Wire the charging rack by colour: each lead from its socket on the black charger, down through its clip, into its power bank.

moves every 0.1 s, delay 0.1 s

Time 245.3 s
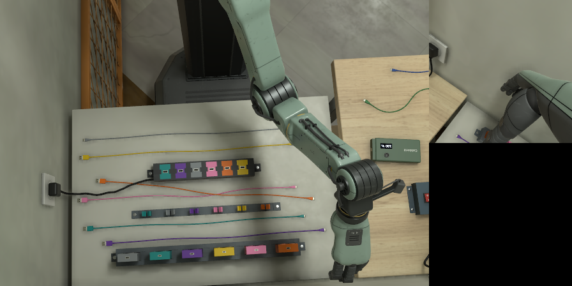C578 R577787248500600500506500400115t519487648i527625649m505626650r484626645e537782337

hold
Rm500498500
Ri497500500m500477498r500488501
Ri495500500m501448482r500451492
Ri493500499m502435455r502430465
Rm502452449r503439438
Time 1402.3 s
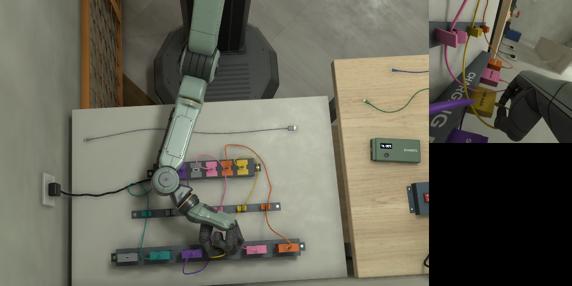C578 R508828238517528405597481512000t521548628i525565631m508554576r486552567e490811370

R500502502502500501500
hold
R500502501501500500500
hold
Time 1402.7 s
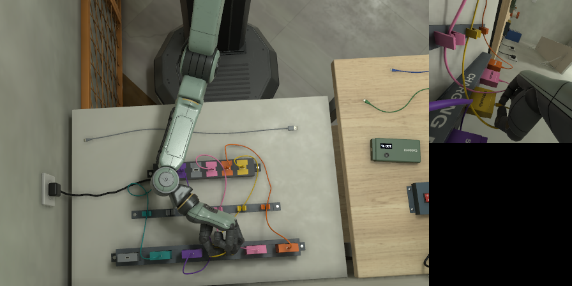C578 R508828238517529406598482511000t520548628i525565631m508554576r486552567e490811370

hold
hold
hold
R499502501501500499500
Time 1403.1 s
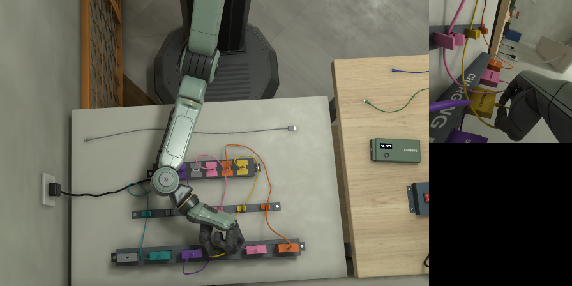C578 R508828238516530406598481511000t520548628i525565631m508554576r486552567e490811370

hold
R499502501501500498500
R499503501501500497500
R499503501501500497500
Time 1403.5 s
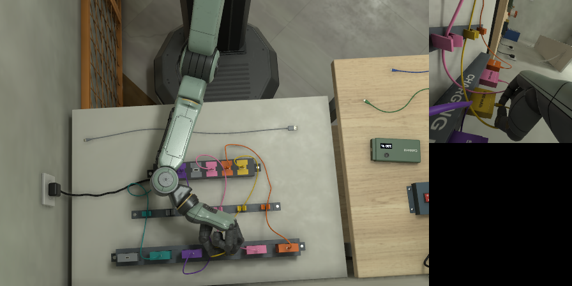C578 R508828239517531406597478511000t520548628i525565631m508554576r486552567e490811369

R499503501501500498500
R499503501501500498500
hold
R500503501501500499500
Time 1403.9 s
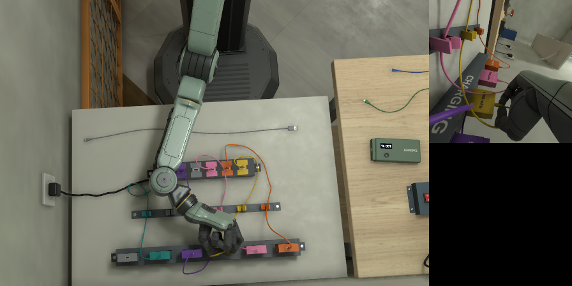C578 R507828239518532407596475510000t520548628i525565631m508554576r486552567e490811369

hold
hold
hold
R499503500
R499503500500500499500
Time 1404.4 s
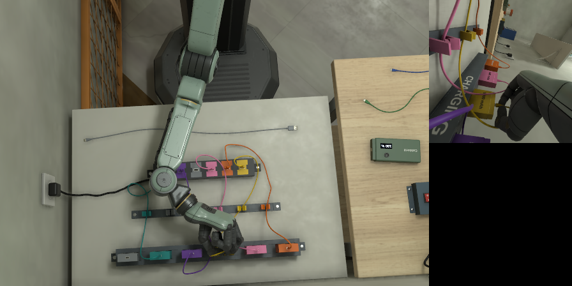C578 R507828239518532407596475510000t520548628i525565631m508554576r486552567e490811369

hold
R500503500501500499500
R500503499
hold
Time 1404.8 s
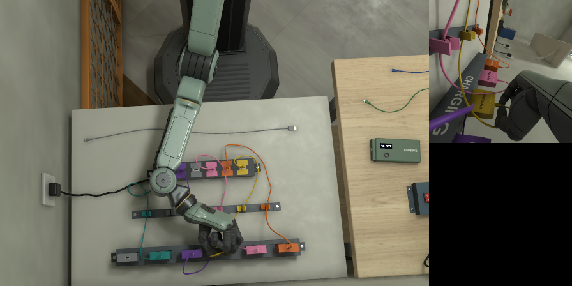C578 R507828238519532407596473510000t520548628i525565631m508554576r486552567e490810369

R499503500500500499500
hold
R500503500
hold
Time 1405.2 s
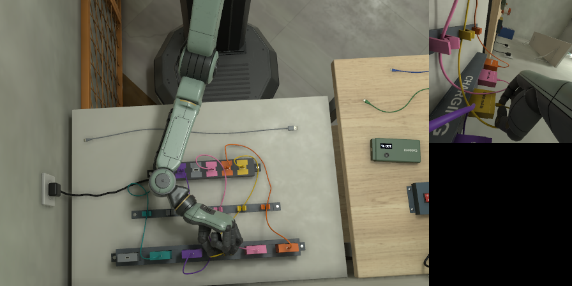C578 R507828238519532407596472510000t520548628i525565631m508554576r486552567e489810369

hold
R500503501t504511494i503487493
Ri503487492
R500504501501500500500t504512493
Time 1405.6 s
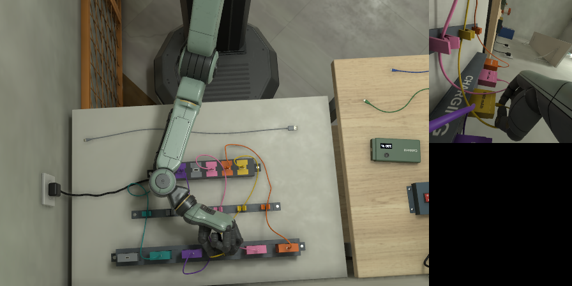C578 R507828238519532407596472510000t520548628i525565631m508554576r486552567e489810369

hold
R500504501
hold
R500505501
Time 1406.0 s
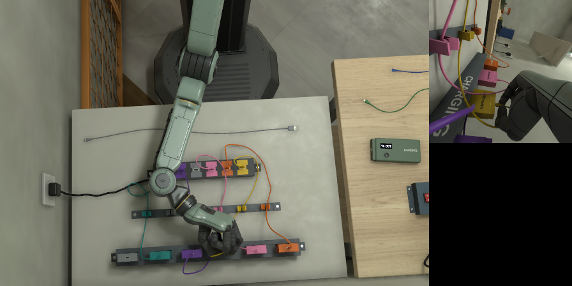C578 R507828238519533408596472510000t520549627i525565631m508554576r486552567e489810369

hold
hold
R500504501
hold
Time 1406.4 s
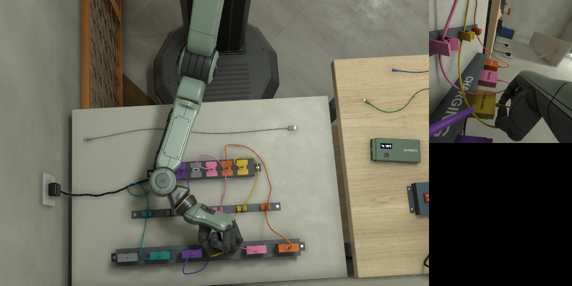C578 R507829239519533407596472510000t520549627i525565631m508554576r486552567e490810369

hold
R500505501501500499500
hold
R500505500501499500500
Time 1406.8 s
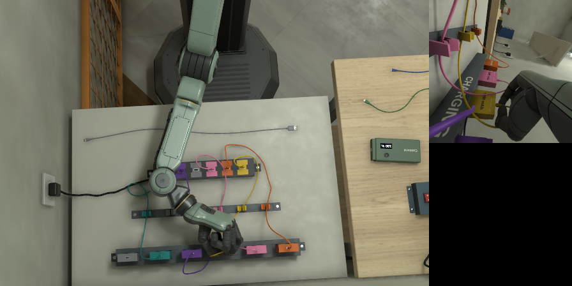C578 R507829239519533408595471509000t520549627i525565631m508554576r486552567e489810369

R501506500501499500500
R501506500501500499500
R501506501501500499500
R500506502501500499500
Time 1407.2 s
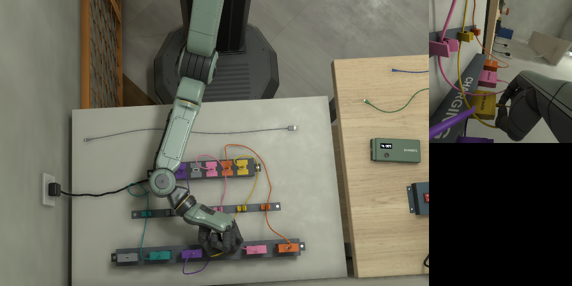C578 R507829238520534408595470509000t519549627i525565631m508554576r486552567e489810368

R500506502501500498500
R500504501500500499500
R501504501500500502500
R501504501500500504500
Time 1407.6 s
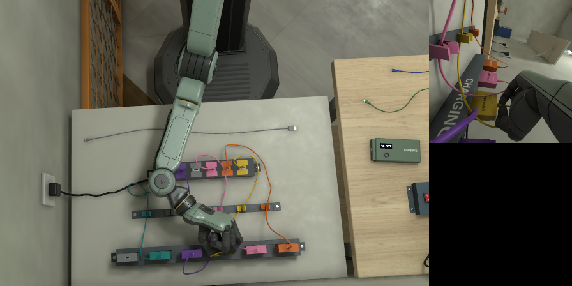C578 R507829239520535408595470509000t519549627i525565631m508554576r486552567e489810369

R501504500500500504500
hold
R501504500
R501504499500500499500
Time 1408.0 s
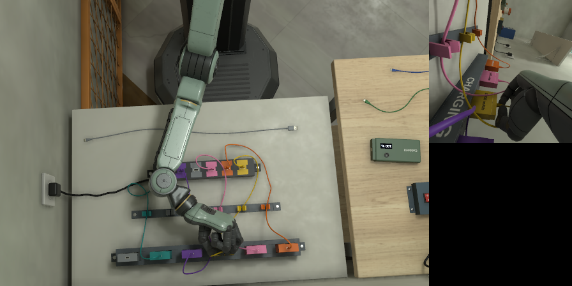C578 R507829239519535408596473509000t519549627i525565631m508554576r486552567e490810369

R500504499500500497500
R500504500500500496500
R500504501500500496500
hold
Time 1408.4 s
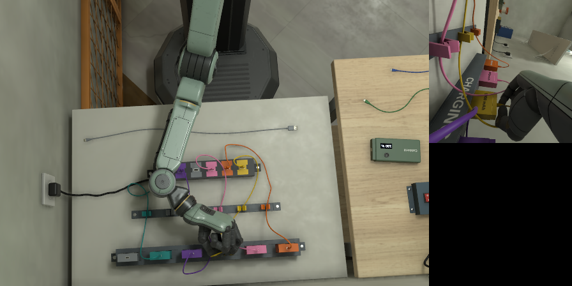C578 R507829238520535408595469509000t520549627i525565631m508554576r486552567e489810368

R501503501500500501500
hold
R501503501500499502500
hold
